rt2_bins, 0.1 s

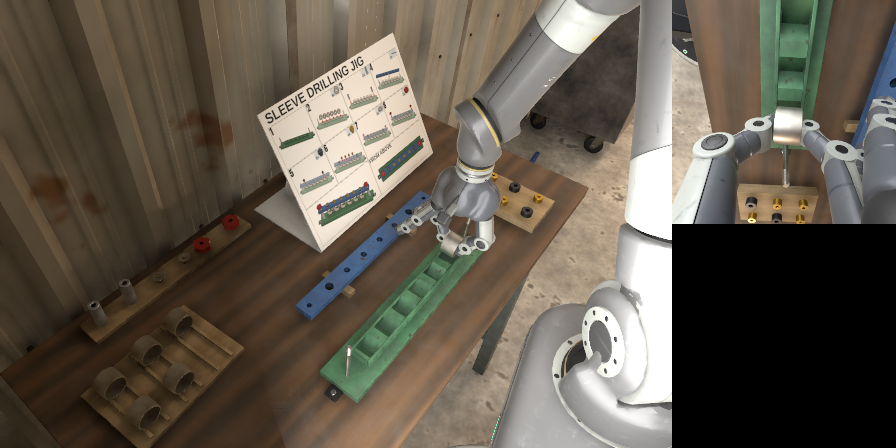R 324 -295 73, -1 0 -100, 98 -19 -1, 0, tips 0 -13 175, 30 103 173, 0 4 177, -30 103 173. Base. Camera 217 410 816, 32 -62 -72, -88 -47 2

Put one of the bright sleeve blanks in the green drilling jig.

0 128 128 125 128 128 128 255 128 128 128 128 128 128 128 128 128 128 128 128 128 128 128
